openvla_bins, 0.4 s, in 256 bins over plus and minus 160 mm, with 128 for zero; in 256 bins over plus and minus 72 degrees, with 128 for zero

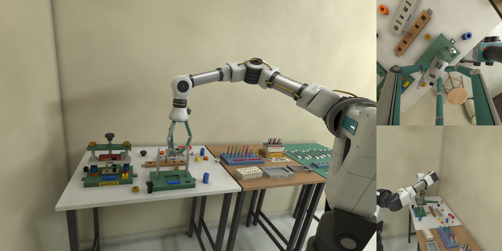R -56 114 820, -10 95 28, 49 29 -82, 39, tips 0 -34 199, 16 13 198, -20 12 198. Base. Camera 515, 10 -95 -28

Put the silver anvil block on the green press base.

121 191 147 127 136 131 34 128 128 128 128 128 128 128 128 128 128 128 128
